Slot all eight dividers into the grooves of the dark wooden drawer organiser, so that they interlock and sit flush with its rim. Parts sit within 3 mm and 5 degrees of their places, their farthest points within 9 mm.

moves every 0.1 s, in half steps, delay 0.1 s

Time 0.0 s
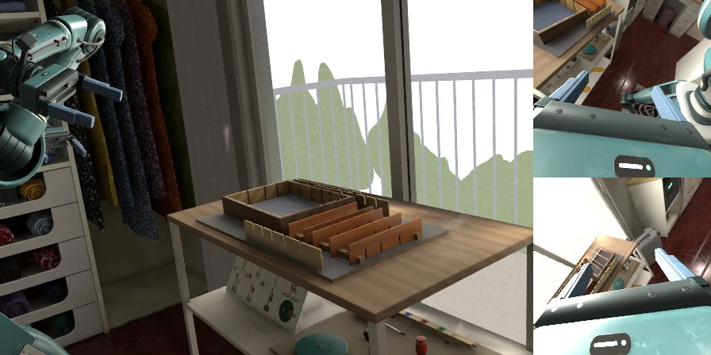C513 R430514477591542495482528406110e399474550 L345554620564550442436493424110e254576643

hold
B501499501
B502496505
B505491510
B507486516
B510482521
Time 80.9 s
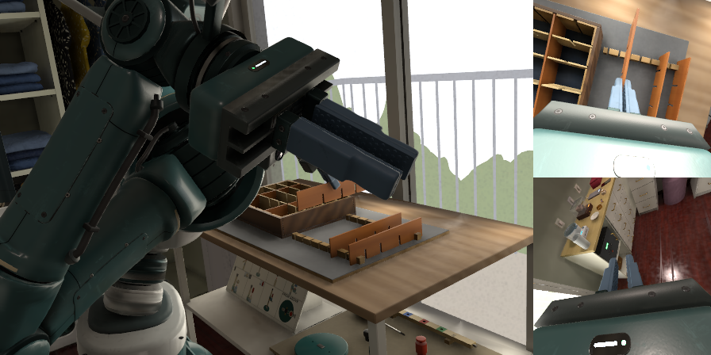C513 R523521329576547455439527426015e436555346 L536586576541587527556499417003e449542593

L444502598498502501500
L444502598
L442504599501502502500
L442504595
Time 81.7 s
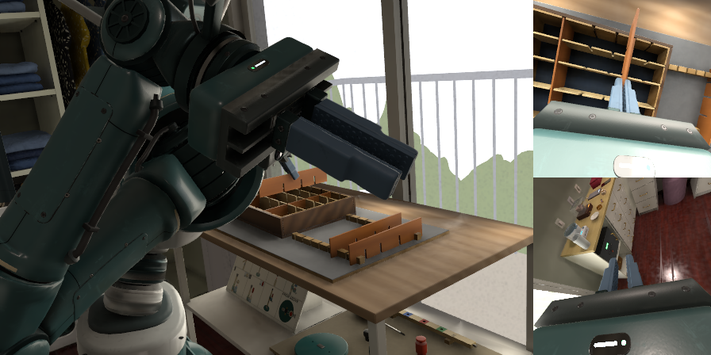C513 R522521329576547455439527426015e436555346 L512587616541588525554499416003e418526590

L457514570
L465518558
L479520536
L488520521500502500500
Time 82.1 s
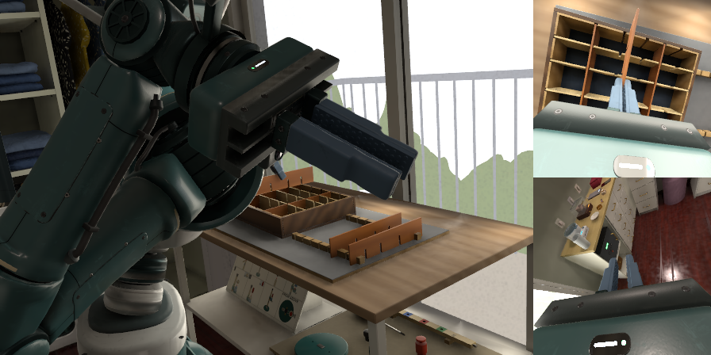C513 R522521329576547455439527426015e436555346 L504590630541588525554499416003e414524588

L494514507
hold
hold
hold
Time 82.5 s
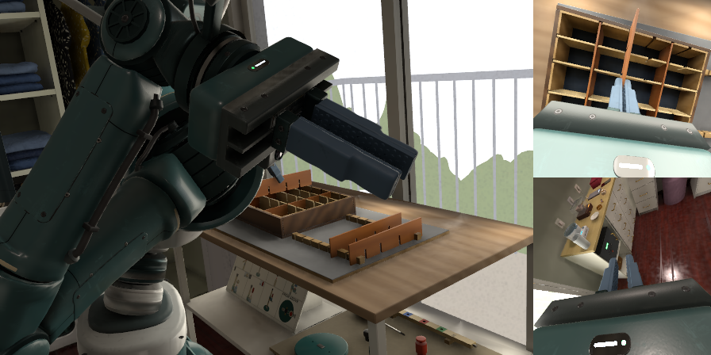C513 R522521329576547455439527426015e436555346 L503592631541588524553498415003e414524588

L502504499
L501508497
L501510497
L500510500
L500510500
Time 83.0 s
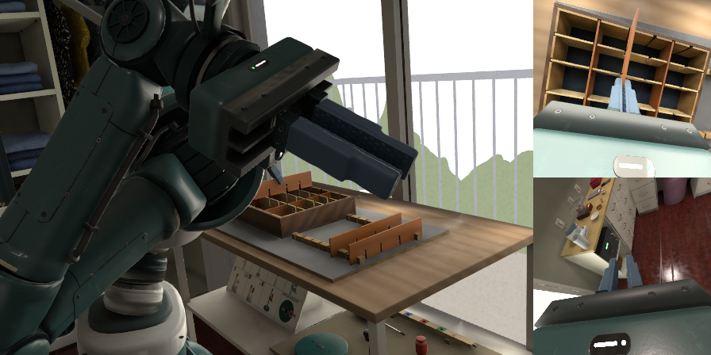C513 R523521329576547455439527426015e436555346 L503593631541588524553498415003e414525588

L500508500
L503506501
L503506503
L503506501
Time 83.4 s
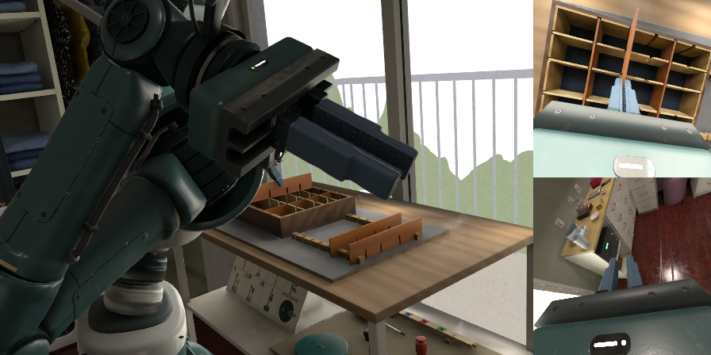C513 R522521329576547455439527426015e436555346 L503595631541588524553499415003e415525589

L502510499
L499512498500500500500
L497514499
hold
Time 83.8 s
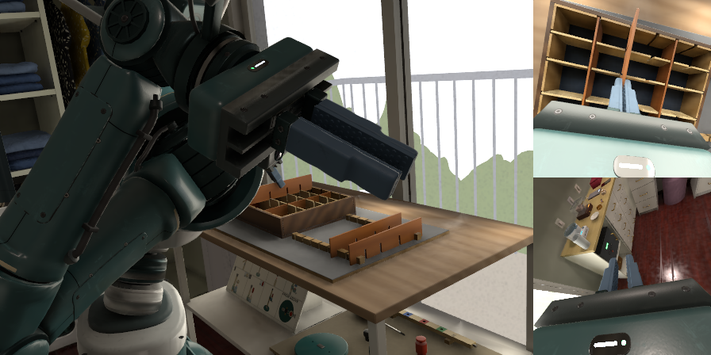C513 R522521329576547455439527426015e436555346 L503596631542588525553499415003e415525589

L499506498
hold
hold
L499506498
L499512498
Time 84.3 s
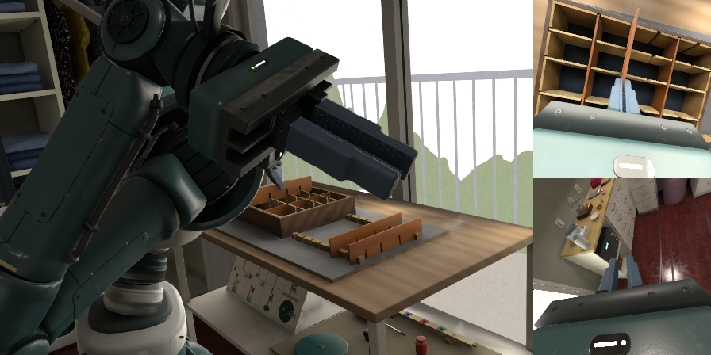C513 R522521329576547455439527426015e436555346 L503597631542588525553499415003e415525589

L500520500
L500524500
L499530498
L499534498
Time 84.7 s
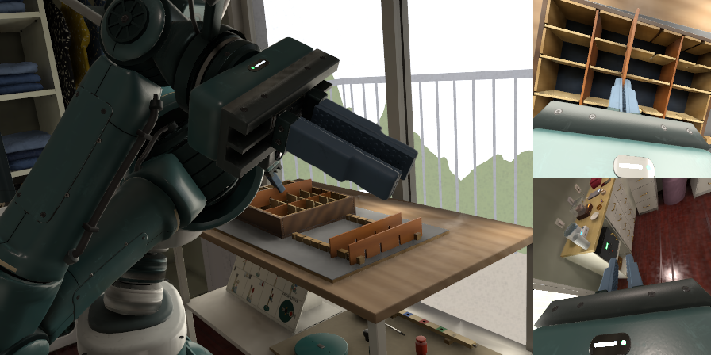C513 R522521329576547455439527426015e436555346 L503601631542587525553499415003e416525589

L499534498
L499532498500500500500
L499526498
L499524498
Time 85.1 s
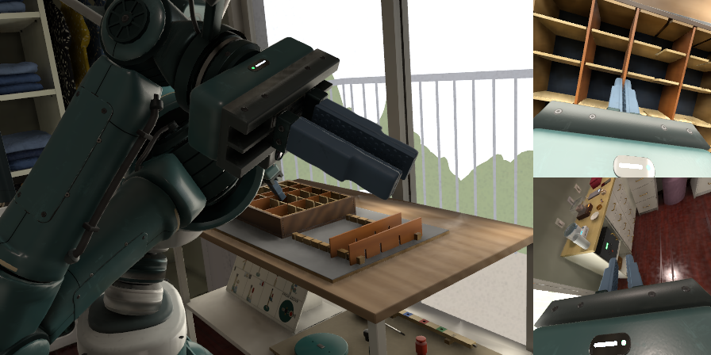C513 R523521329576547455439527426015e436555346 L503607631542587525553499415003e418527590

hold
hold
hold
L499514498
L499508498497500503514
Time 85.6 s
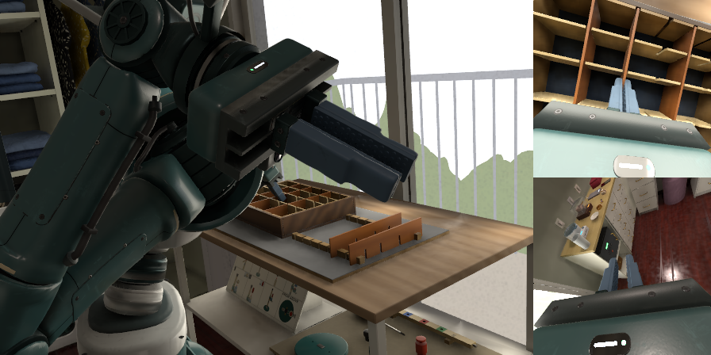C513 R522521328576547455439528426015e436555346 L503607631543587526553499415003e418527590

L499506498
hold
hold
L501494502500500500506
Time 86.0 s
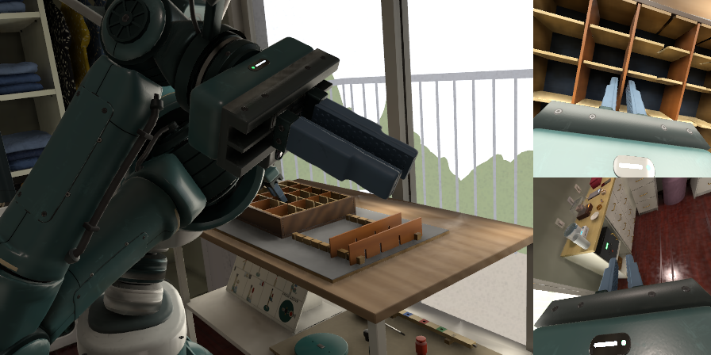C513 R523521329576547455439527426015e436555346 L502608631542587525553499415017e418527590

L501480502
L502460499
L508442488
L518436472
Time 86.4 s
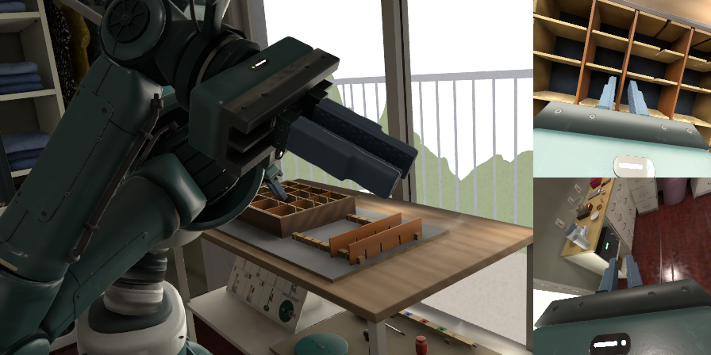C513 R523521329576547455439527426015e436555346 L503604631542587525553499415023e417526589

L536450444
L551470419500498500500
L560486405
L563494401500498500500
